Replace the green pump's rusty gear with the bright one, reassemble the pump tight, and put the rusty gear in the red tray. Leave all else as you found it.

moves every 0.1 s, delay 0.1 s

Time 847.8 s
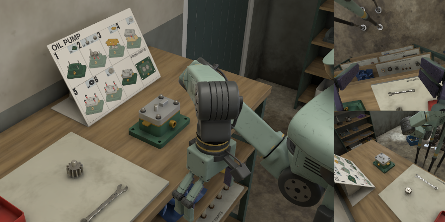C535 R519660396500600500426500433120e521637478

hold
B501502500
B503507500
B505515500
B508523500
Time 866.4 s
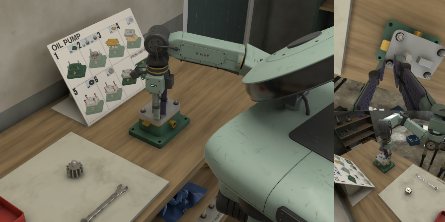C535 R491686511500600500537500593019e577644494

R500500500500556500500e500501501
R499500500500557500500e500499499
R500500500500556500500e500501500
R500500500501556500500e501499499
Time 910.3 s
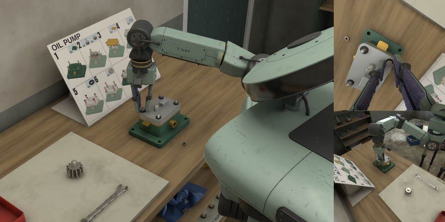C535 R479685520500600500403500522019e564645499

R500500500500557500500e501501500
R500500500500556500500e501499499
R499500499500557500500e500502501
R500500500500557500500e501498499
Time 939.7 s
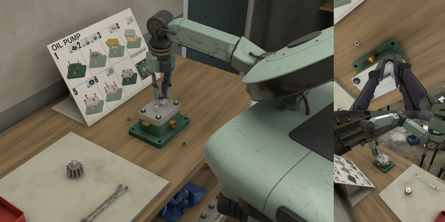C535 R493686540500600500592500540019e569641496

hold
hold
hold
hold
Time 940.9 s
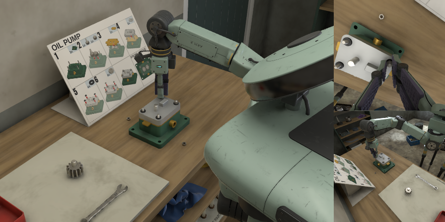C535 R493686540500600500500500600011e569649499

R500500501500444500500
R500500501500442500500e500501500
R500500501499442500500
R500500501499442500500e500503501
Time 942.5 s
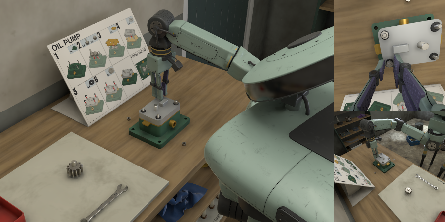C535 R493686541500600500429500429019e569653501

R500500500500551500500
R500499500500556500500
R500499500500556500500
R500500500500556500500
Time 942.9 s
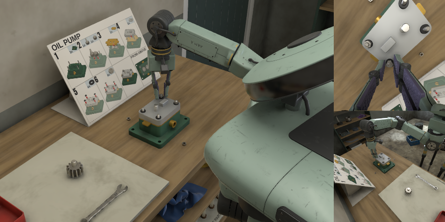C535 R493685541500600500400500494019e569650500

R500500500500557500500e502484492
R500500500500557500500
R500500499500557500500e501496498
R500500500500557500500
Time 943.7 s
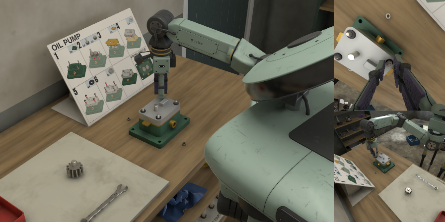C535 R493685541500600500505500600019e570644497

R500501500500552500500
R500500500500545500500e501500500
R500499500500530500500e501506503
R500500500500514500500
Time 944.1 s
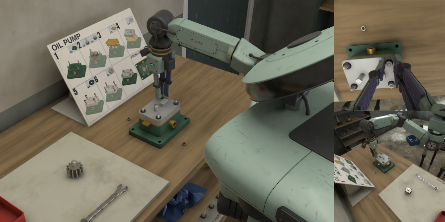C535 R493685541500600500569500573019e569643497

R500501500500504500500
hold
hold
R500500500500500500481
hold
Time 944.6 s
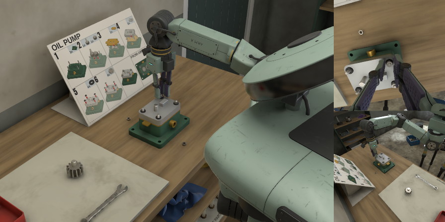C535 R493686541500600500574500568019e570645497

hold
hold
hold
hold
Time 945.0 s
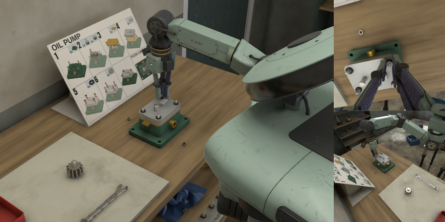C535 R493686540500600500574500567012e570645497

hold
hold
R500500501500487500500
R500500500500465500500
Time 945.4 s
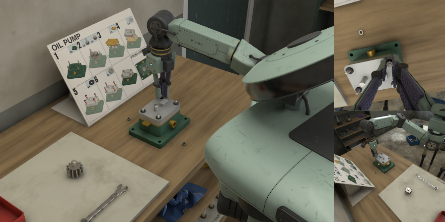C535 R493686540500600500574500568011e570645497

R500500500500450500500
R500500500500444500500
R500500500500443500500
R500500500500443500500
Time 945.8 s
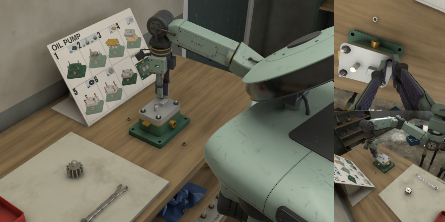C535 R493686540500600500519500598011e569649499

R500500500500443500500
R500500501500443500500e499502501
R500500501500442500500e501498499
R500500501500444500500
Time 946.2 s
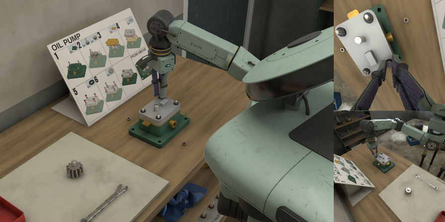C535 R493685540500600500439500579011e569653501

R500500501500444500500e501499499
R500500501500443500500e500497499
R500500501500444500500
R500500501500444500500e499499500
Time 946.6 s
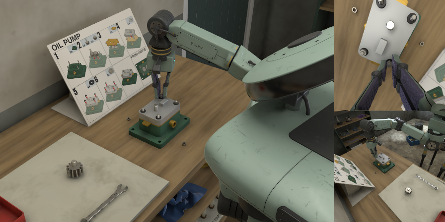C535 R493685540500600500400500508011e569653501

R500500501500447500500e500496498
R500500501500456500500
R500500501500469500510
R500500500500485500508
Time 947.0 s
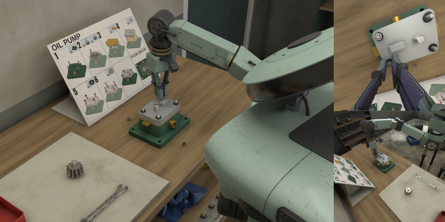C535 R493685541500600500422500438011e569653501

R500500500
hold
R500500500500513500500
R500500500500535500500
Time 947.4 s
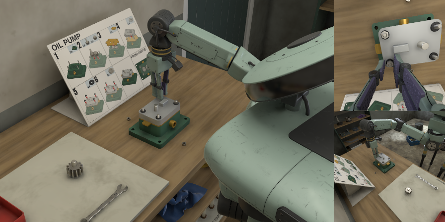C535 R493685541500600500431500428019e569654501

R500500500500551500500
R500500500500556500500
R500499500500557500500
R500499500500557500500e501484493
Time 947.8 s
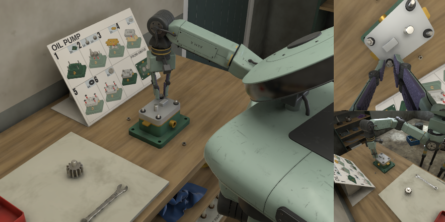C535 R493685541500600500401500484019e569650500

R500500499500556500500
R500500499500557501500
R500500500500557501500e501495497
R500499500500556500500e500498499
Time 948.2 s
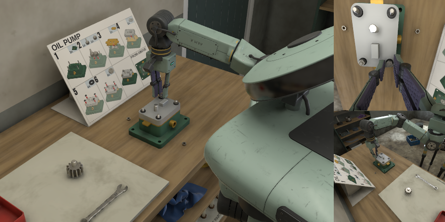C535 R493685540500600500422500563019e570644497

R500500500500557500500e499499500
R500500500500557500500e500501500
R500501500500558500500
R499500500500558500500e500501501
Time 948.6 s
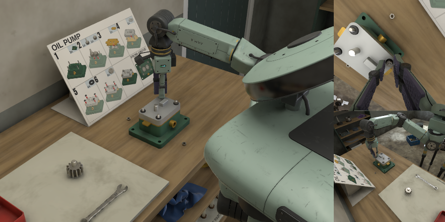C535 R493685541500600500493500600019e570644497

R499499500500551500500
R500500500500542500500
R501501500500528500500
R500500500500513500500
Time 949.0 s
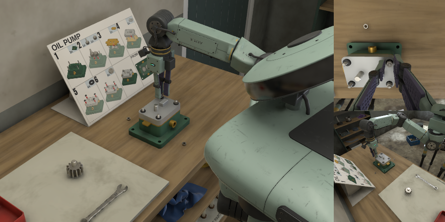C535 R493685541500600500562500578019e569642496

R500500500500503500500
hold
hold
R500500500500500500481
hold
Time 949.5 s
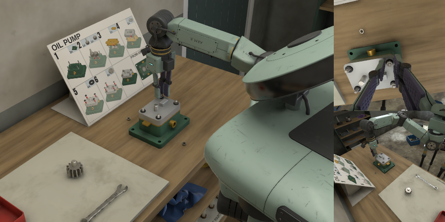C535 R493685540500600500571500570019e569641496

hold
hold
hold
hold
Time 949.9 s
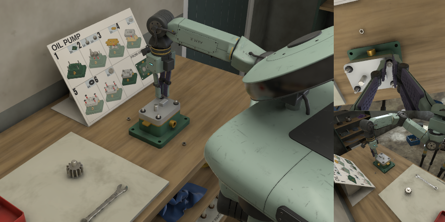C535 R493685541500600500571500570013e569641496

hold
hold
R500500500500487500500
R500500500500465500500
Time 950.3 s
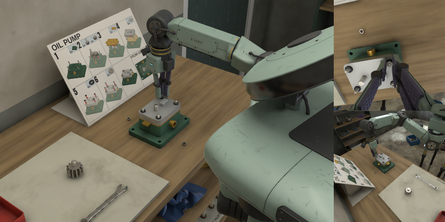C535 R493685541500600500571500570012e569641496

R500500500500449500500
R500500500500445500500
R500500500500443500500
R500500500500443500500
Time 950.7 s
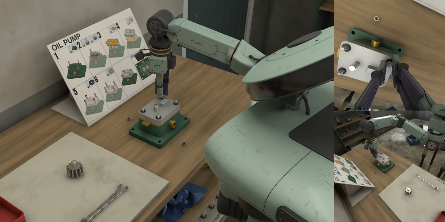C535 R493685540500600500515500599012e570646498

R500500500500443500500
R500500500500443500500
R500500501500443500500
R500500501500443500500e500501500
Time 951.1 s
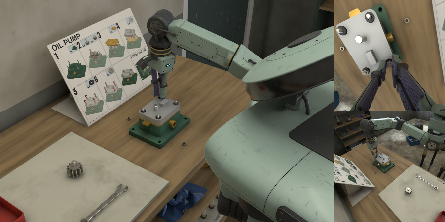C535 R493685540500600500437500578011e569652501

R500500501500443500500
R500500501500442500500e499502501
R500499501500442500500e500497499
R500500501500442500500
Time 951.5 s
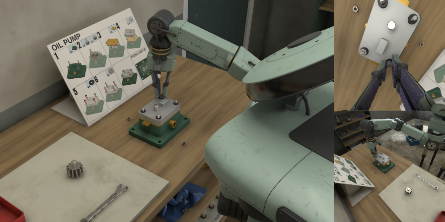C535 R493685541500600500400500506011e569653501

R500500501500449500500e498503502
R499500501500458500500
R499500501500472500510
R500500500500487500508
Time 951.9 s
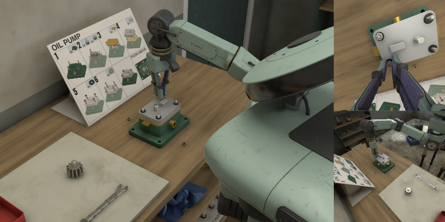C535 R493685541500600500423500437011e569654501

R500500500
hold
R500500500500513500500
R500500500500535500500
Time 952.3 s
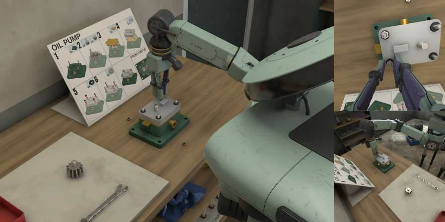C535 R493685541500600500431500428019e569655502

R500500500500551500500
R500500500500557500500
R500500500500558500500
R500500500500558500500
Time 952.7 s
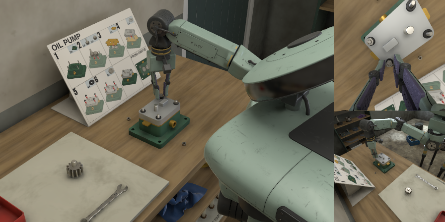C535 R493685541500600500401500483019e569651500

R500500500500558500500
R500500500500558500500e502484492
R500500500500556501500
R500499499500556500500e501494496
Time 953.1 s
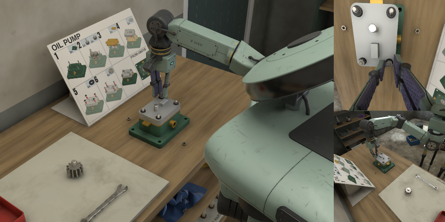C535 R493685541500600500422500563019e569646498

R500500500500557500500e500499499
R500501500500557500500e500500500
R500500500500557500500e501501500
R500500500500556500500
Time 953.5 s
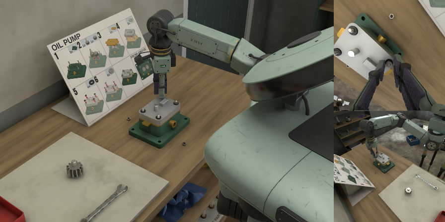C535 R493685541500600500494500600019e569644497

R500500500500552500500e500502501
R500499500500546500500
R499500500500533500500
R500500500500516500500
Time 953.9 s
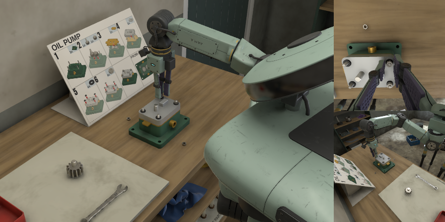C535 R493685541500600500565500576019e569644497

hold
hold
hold
R500500500500500500481
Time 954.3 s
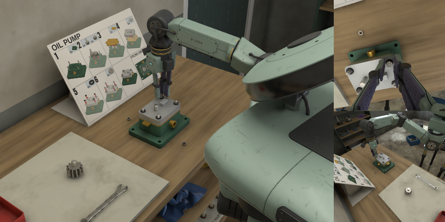C535 R493685541500600500575500566019e569643496

hold
hold
hold
hold
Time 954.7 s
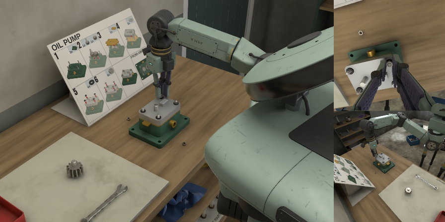C535 R493685540500600500575500566012e569643496

hold
hold
hold
R500500501501487500500
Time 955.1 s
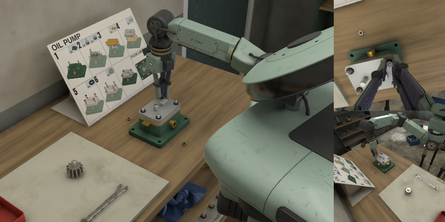C535 R493685540500600499575500566011e569643496

R500500500501465500500
R500500500500449500500
R500500501500444500500
R500500501500443500500
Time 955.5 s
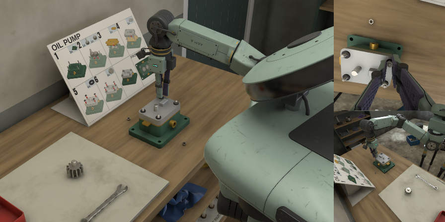C535 R493685540500600500530500595011e570646498

R500500501500444500500
R500500501500444500500
R500500501500442500500
R500500501500442500500e500503501
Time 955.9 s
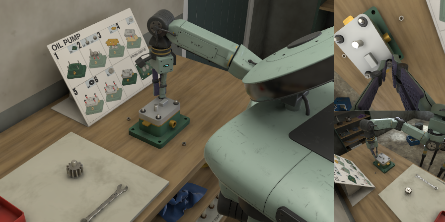C535 R493685540500600500450500587011e569651500

R500500501500443500500
R500500501500443500500e500503501
R500500501500443500500e500497499
R500500501500443500500e500496499
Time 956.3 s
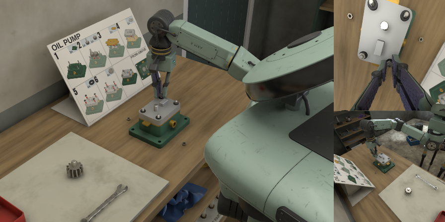C535 R493685540500600500402500521011e569653501

R500500501500443500500
R499500501500447500500
R499500501500454500500
R499500501500466500510
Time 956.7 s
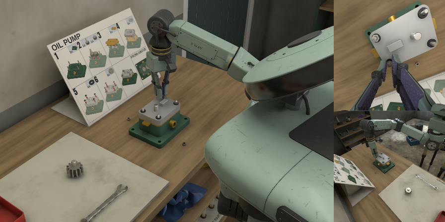C535 R493685541500600500417500445011e569654502

R500500501500484500508
hold
hold
R499500499500513500500
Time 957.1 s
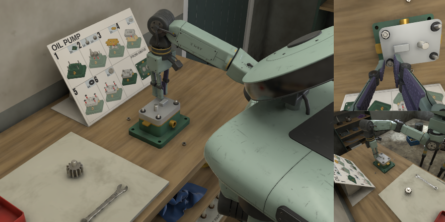C535 R493685541500600500431500428019e568656502

R500500499500535500500
R500500500500551500500
R500500500500556500500
R500499500500558500500
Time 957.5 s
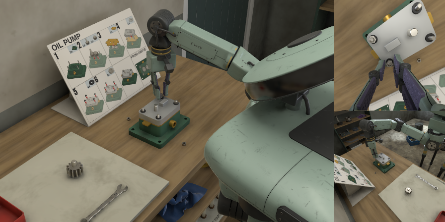C535 R493685541500600500404500473019e569654502

R500499500500557500500
R500500500500557500500e503485492
R500500500500557500500
R500499499500557500500
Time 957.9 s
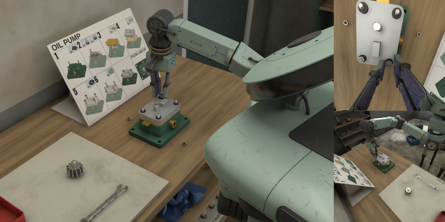C535 R493685541500600500416500554019e569648499

R500500500500557500500
R500501500500557500500e501491495
R500500500501557500500e502498498
R500500500501558500500
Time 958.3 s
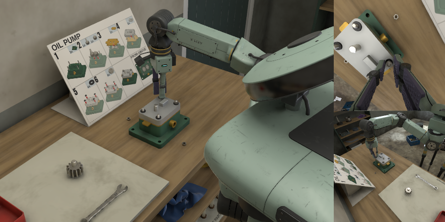C535 R493685541500600500484500599019e569643497

R500500500500556500500e500501501
R500499500500551501500
R499500500500541501500e500499499
R500500500500528500500e499502501
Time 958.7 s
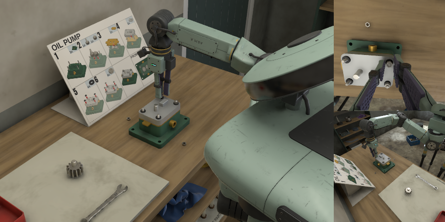C535 R493685541500600500558500582019e569643496

R500500500500512500500
R500500500500503500500
hold
hold
R500500500500500500481
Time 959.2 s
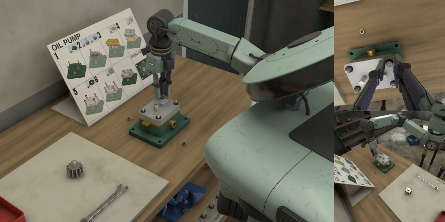C535 R493685541500600500571500570019e569643497

hold
hold
hold
hold
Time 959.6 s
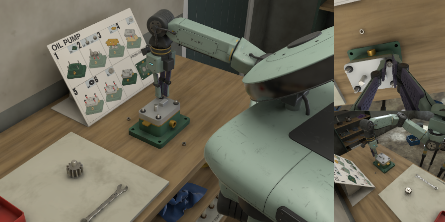C535 R493685541500600500571500570013e569643496

hold
hold
hold
R500500500500487500500
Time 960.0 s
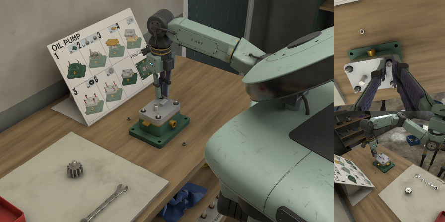C535 R493685541500600500571500570012e569643496

R500500500500465500500
R500500500500450500500
R500500500500443500500
R500500500500443500500
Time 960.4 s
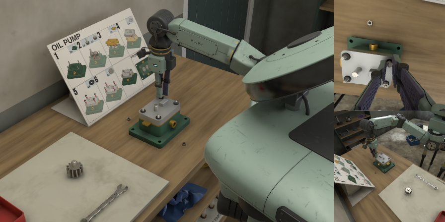C535 R493685541500600500535500594012e570646498

R500500500500442500500
R500500500500444500500
R501500500500443500500
R501500501500444500500e500499500
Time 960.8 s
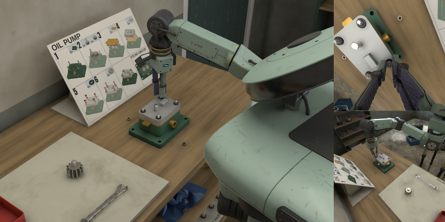C535 R493685540500600500453500589012e569652501

R500500501500443500500
R500500501500444500500e499502501
R500500501500444500500e499496499
R500500501500443500500
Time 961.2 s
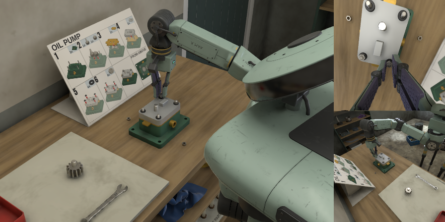C535 R493685540500600500403500526012e569653501

R500500501500443500500
R500500501500449500500
R500500501501459500500
R500500501501473500510
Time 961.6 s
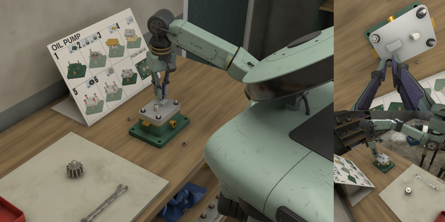C535 R493685540500600499415500447012e568655502

R499500501500488500507
R499500501500497500500
hold
R500500500500513500500
